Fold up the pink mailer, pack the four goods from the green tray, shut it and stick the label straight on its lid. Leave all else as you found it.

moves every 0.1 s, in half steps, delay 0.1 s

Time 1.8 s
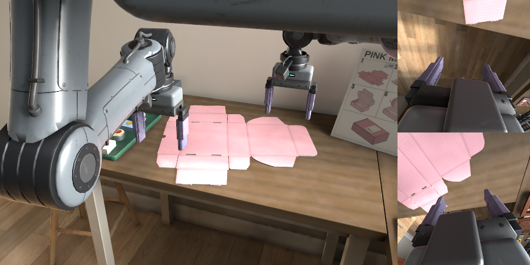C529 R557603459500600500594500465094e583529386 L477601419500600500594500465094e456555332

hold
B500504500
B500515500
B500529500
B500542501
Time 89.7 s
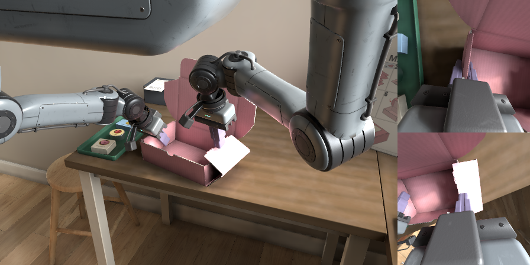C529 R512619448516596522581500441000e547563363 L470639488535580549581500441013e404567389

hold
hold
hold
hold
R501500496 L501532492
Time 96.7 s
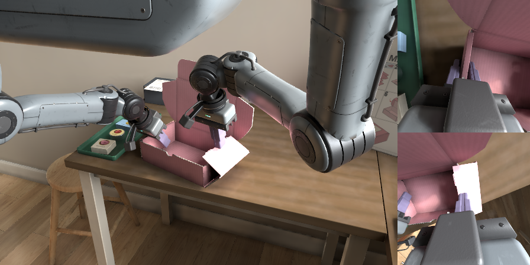C529 R512619448516596522581500441000e547564363 L470639487534582547581500441022e404567389

hold
hold
R500502500 L500500500
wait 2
L498500500
hold
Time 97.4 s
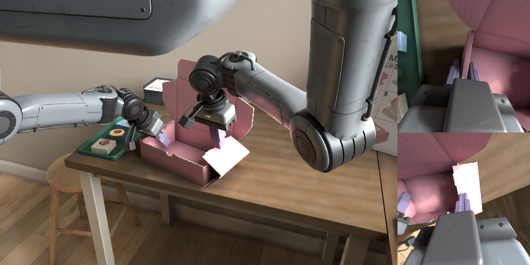C529 R512619448516596522581500441000e547564363 L470639487535581547581500441022e403567389

hold
hold
R504500498502500504540 L497480494489500507505
R507500495505500509540 L491458489476502515500
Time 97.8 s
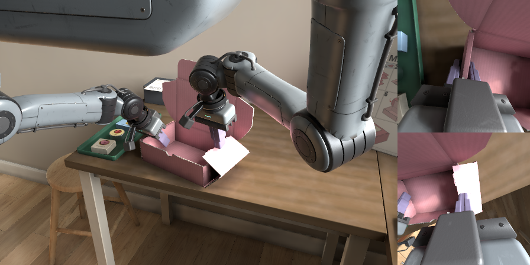C529 R512619448516596522581500441000e547564363 L469639486534582546581500441022e403567389

R511500494510500517540 L488442487467502522500
R515500494513500523540e544498464 L488436485463500529500
R519500491513500525540e549496459 L490446487469500524500
R519498489514498526540e549496455 L493464489478500517500
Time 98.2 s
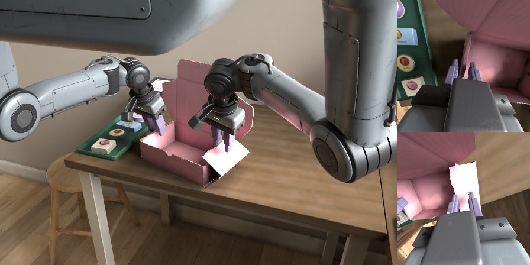C529 R514619447505596529580513441025e553564357 L467628484521594528581500441027e410568393

R515500488514498526531 L495482493487500510500
R515500490513500525500
R511498494512500519500
R508498497508500513500 L500502498500500500473
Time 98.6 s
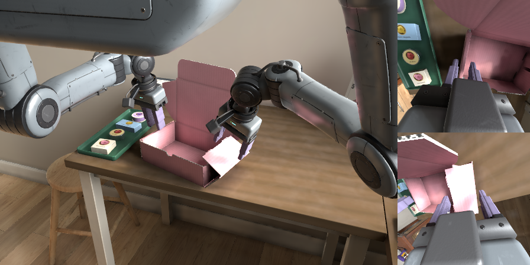C529 R518619444485591539575536444070e563563347 L466622483513597518581500441027e419568395

R504500498
R502500500502500502500 L498500500
hold
R500500500
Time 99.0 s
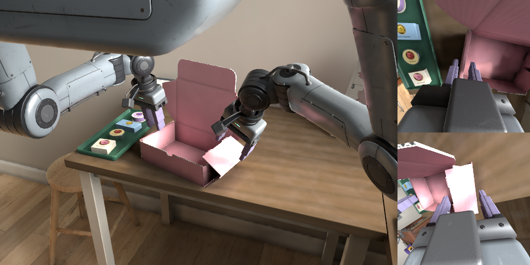C529 R519619444481589542573541446070e566562343 L466623482513597518581500441027e419568395

hold
hold
hold
R500502500
R500506500502500504500 L500506502
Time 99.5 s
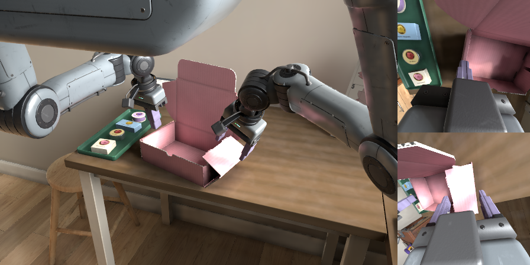C529 R519619444481589542573541446070e566562343 L466623482513597518581500441000e419568395

R500514498505500509500 L500512502
R502522498510500515500 L502520502
R502528498514500518500 L502526502
R502528500515500520500 L500522502
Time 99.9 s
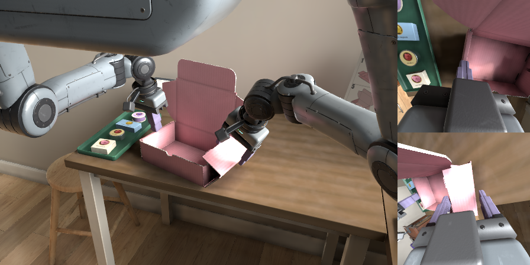C529 R519622444474585547569550448070e567562340 L466625483513597518581500441000e418567396

R500526500514500518500 L502528498
R497516504509500511500
R489506507
R484498514500500498500
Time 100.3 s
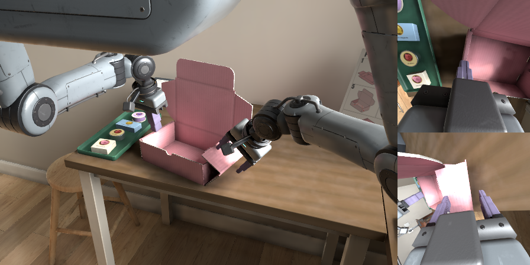C529 R518627445465577553563561453070e567561335 L466625483513598518581500441000e417567396

R484498514497500494492
R481500512490500487500
R481502512485500480484
R480500515483500476500e479504555
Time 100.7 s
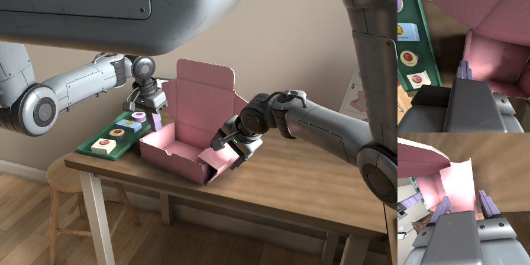C529 R514627448471582549568554450070e564563340 L466625483513598517581500441000e418567396

R481502512481500474481
R483502512481500474500
R487502510481500476500
R493506507483500478500
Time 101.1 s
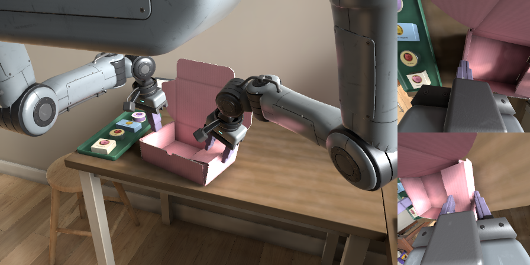C529 R510628451487592537576533444047e558564352 L466625483513598517581500441000e418567396

R498512502485500478500
R506518497483500474500
R509520495478500473500
R507516495481500476500
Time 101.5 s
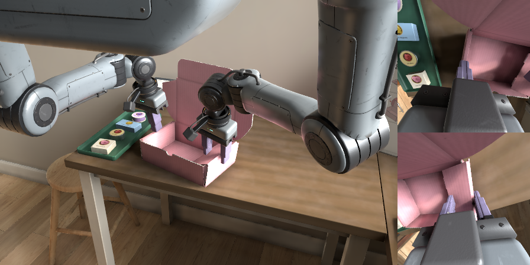C529 R510631451505597525580511441047e552563361 L466625483513598517581500441000e418567396

R507514493486500482500
R507510493493500489500
hold
hold
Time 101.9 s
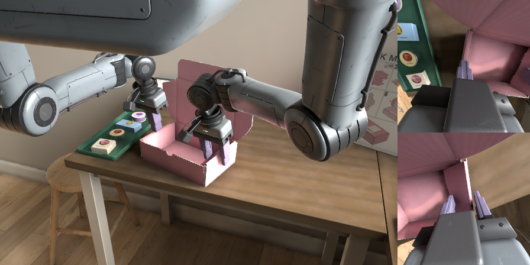C529 R511632451516597517581497441048e546562368 L466625483513598517581500441000e418567396

R506506499505502495486
R508510501513502490500
R512512502521500487500
R513514504526500485500
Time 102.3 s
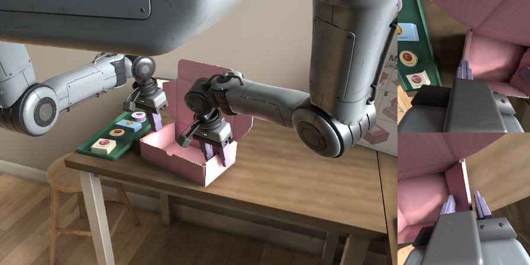C529 R511634451519596521580497440047e550561369 L466625483513598517581500441000e418567396

R513516504530500482500 L500518498
R513516504530500482500 L499508496504500498500
R510514503522500485500 L497490494506502497500
R508510501517500490500 L495472493508502497500
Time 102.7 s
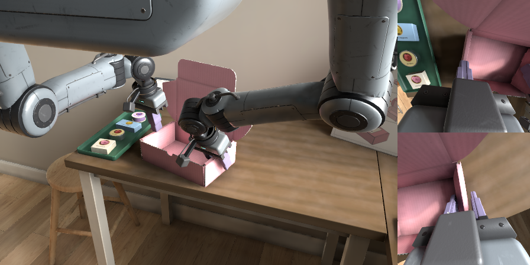C529 R514637453533585542580499440034e560555376 L466625483514597518581500441000e418568396

R504506501 L496468497505500495500
L496478499504500498500
L500488500
hold
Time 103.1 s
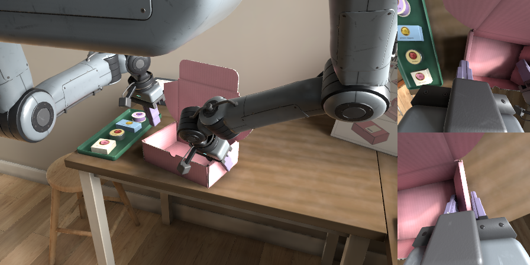C529 R515638453535581547580500440034e561552380 L465619482516596522580500440000e418568392

L500500500
R500502500500500500490
R500502500500500500490
R500500500500500500490
R500500500500500500490
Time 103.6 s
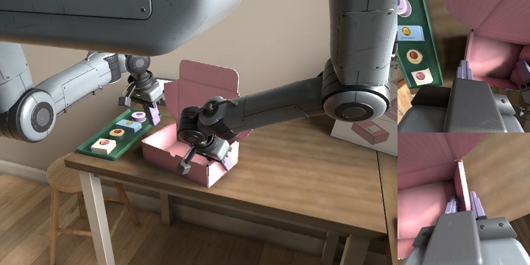C529 R515638453535581547580500440025e561552380 L465619482516596522580500440000e418568392

R500500500500500500490
hold
hold
hold
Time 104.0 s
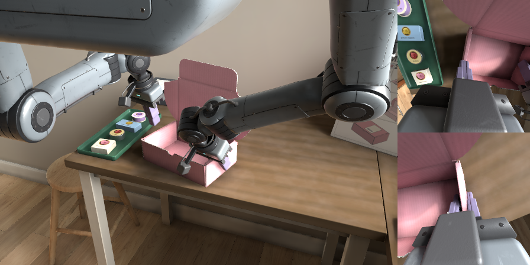C529 R515638453535581547580501440014e561552379 L465619482516596522580500440000e418568392

R500502500
R498504500
R498506500
R498512498
R500518498
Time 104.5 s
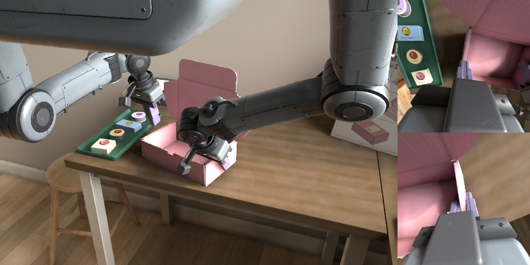C529 R515639453535581547580500440015e560552380 L465619482516596522580500440000e418568392

R500520498
R500522498
R500524498
R500524498
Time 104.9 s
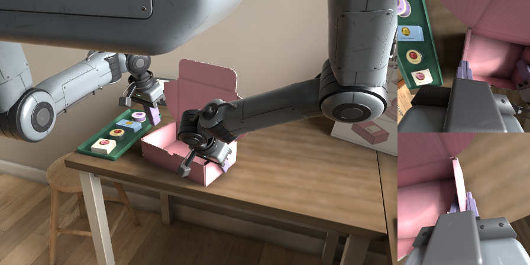C529 R515640453534582546580501440015e559552379 L465619482516596522580500440000e418568392

hold
R502522500503500496507
hold
R502520500
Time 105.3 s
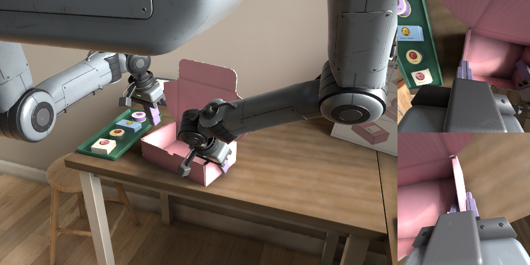C529 R514641453534582545580501440015e559553379 L465619482516596522580500440000e418568392

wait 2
R502516500
R504512499
R504504499
R504498499e500490516
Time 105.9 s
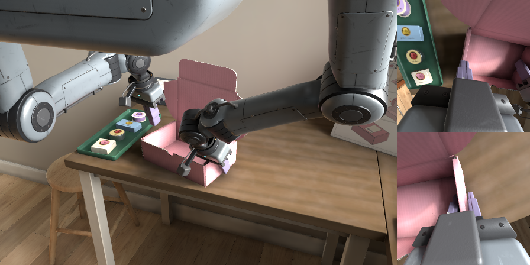C529 R514641453533583546580501440022e560553379 L465619482516596522580500440000e418568392

R502494500
R500494500
hold
hold
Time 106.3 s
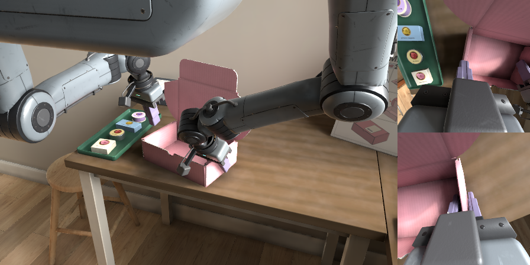C529 R514639453535582546580500440022e560552380 L465619482516596522580500440000e418568392

hold
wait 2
R500500502
R499500504
hold
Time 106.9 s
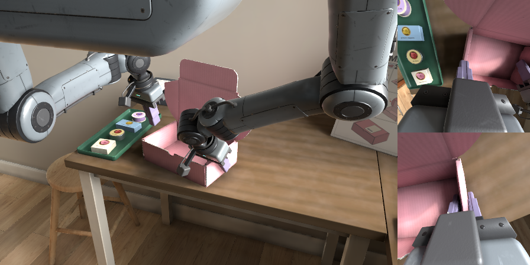C529 R514639453535581547580500440022e560552380 L465619482516596522580500440000e418568392

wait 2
R502502500
R502506500
R502508498
R502510498
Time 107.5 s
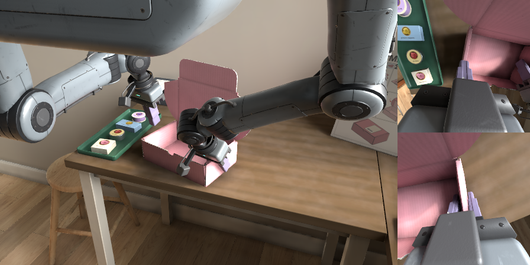C529 R514639453535581547580500440022e560552381 L465619482516596522580500440000e418568392

R502510498500500500497
R504508498500498498508
R504506498500498498500
R502506500502500498497
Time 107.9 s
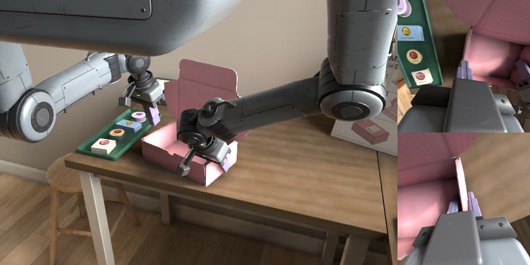C529 R514640453535581547580500440020e560552380 L465619482516596522580500440000e418568392

R502506500
hold
hold
hold
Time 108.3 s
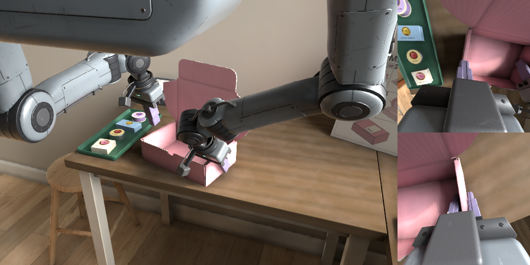C529 R514640453535581547580500440019e559552380 L465619482516596522580500440000e418568392

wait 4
R502506498500500498504
hold
R502504498
R502500498
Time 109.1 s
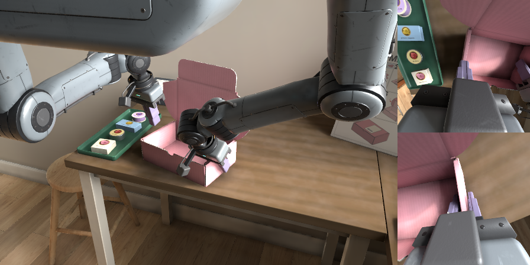C529 R514640453535581546580500440022e559552380 L465619482516596522580500440000e418568392

R502496500
R502494500
R502494500
R500496500502500500497
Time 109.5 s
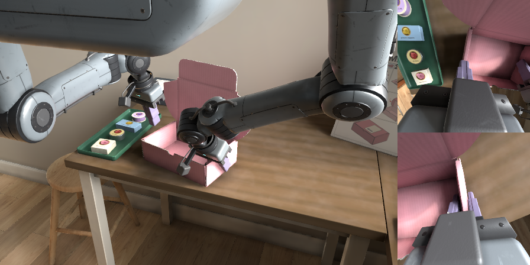C529 R515639453535581547580500440022e560552380 L465619482516596522580500440000e418568392

R500500500502500500509
R500500500500500500500
R500500500500500500494
R500500500
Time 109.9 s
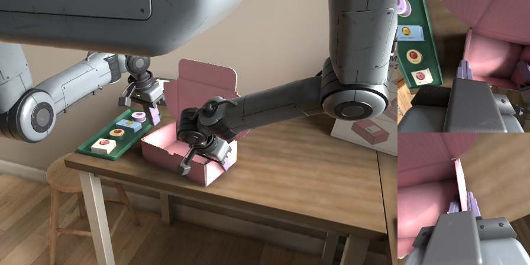C529 R515638453535581547580500440021e560552380 L465619482516596522580500440000e418568392

hold
hold
hold
hold
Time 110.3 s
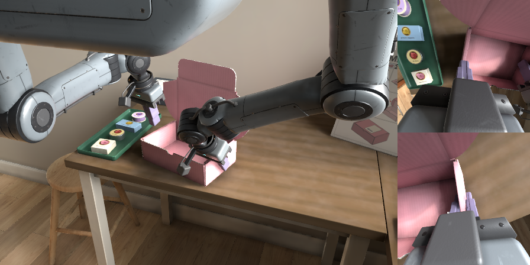C529 R515638453535581547580500440014e560552380 L465619482516596522580500440000e418568392

R500502500
R500504500
R500508500
R500512500
R500518500
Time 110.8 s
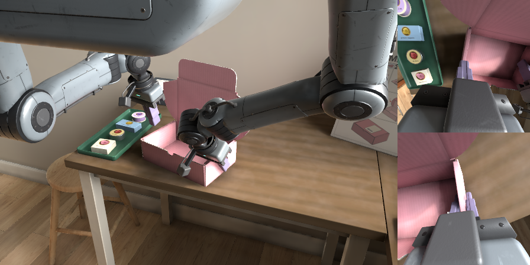C529 R515639453535581547580500440014e560552380 L465619482516596522580500440000e418568392

R500522500
R500524500
R500524500
R502524500
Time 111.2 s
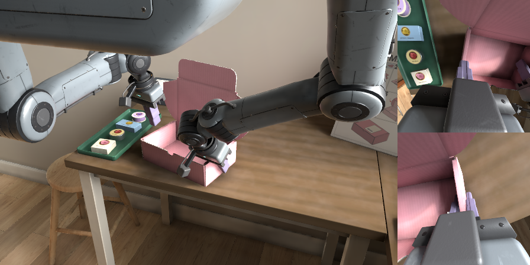C529 R515640453535582546580500440015e559552380 L465619482516596522580500440000e418568392

hold
R502522500
hold
hold
